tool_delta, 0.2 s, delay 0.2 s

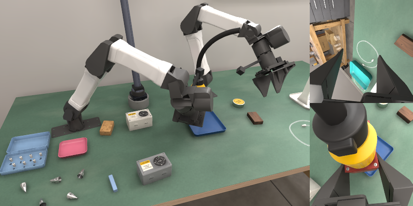R 157 464 697, 38 71 59, 89 -11 -45, 60. L 432 422 709, 36 71 -60, -11 67 73, 75. Camera 594, 0 55 83, 100 1 0

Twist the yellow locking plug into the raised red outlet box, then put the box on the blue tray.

R507501559519509497489 L484506505499494498500
